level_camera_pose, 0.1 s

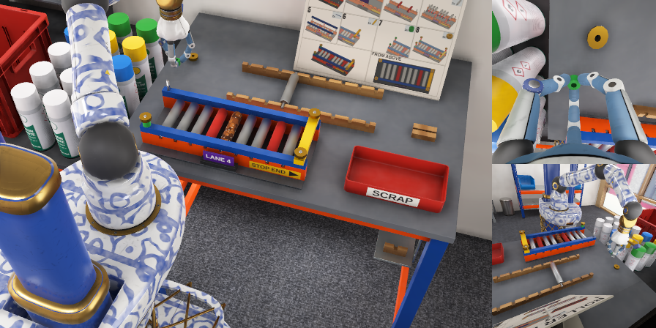R -207 1031 1310, 0 100 -2, 80 -1 -60, 14, tips 0 -15 146, 13 8 145, -13 8 146. Base. Camera 1077, -1 75 66, 100 1 0
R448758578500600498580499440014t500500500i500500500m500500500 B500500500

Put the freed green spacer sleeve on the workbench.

R448762580500600499567500426000t500508496i490494495m510493495
